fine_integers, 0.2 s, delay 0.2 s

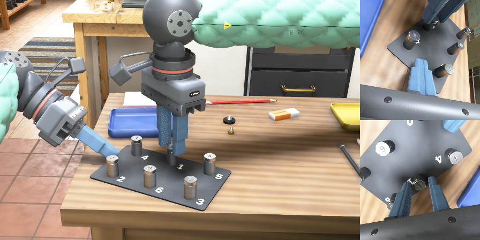R 728 -199 862, 0 0 -100, 99 -12 0, 29. L 803 -128 838, -66 -48 -58, -71 64 28, 0. Camera 234 258 1227, 65 -62 -43, -69 -73 1
72803,-19901,86164,-23552,-20783,-38,2916,80255,-12794,83829,10296,-19434,1563,0

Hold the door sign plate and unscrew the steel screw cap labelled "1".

72814,-19929,86024,-23546,-20799,-39,16,80255,-12833,83423,10354,-19477,1532,0
